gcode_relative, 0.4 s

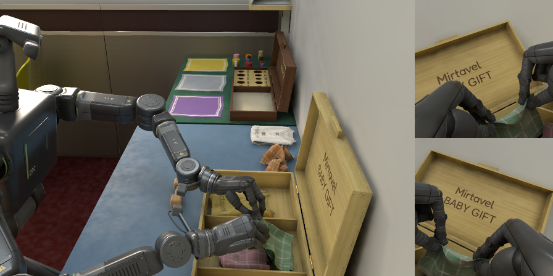R 730 -204 906, 64 41 -65, 69 7 72, 0, tips 15 36 124, 24 48 125, 7 48 124, -10 43 56, -22 42 51. L 729 -117 904, 64 -41 -65, -69 8 -72, 0, tips 18 -34 126, 25 -47 125, 6 -44 124, -10 -43 55, -22 -42 51. Base. Camera 672 -943 1561, -8 88 -47, 100 8 -1

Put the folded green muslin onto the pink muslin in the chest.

T1 G91 G1 X-31.1 Y-0.4 Z-16.8 A-0.9 B7.7 C0.0 S0.0
T2 G91 G1 X-31.6 Y0.5 Z-21.6 A0.7 B7.3 C0.0 S0.0
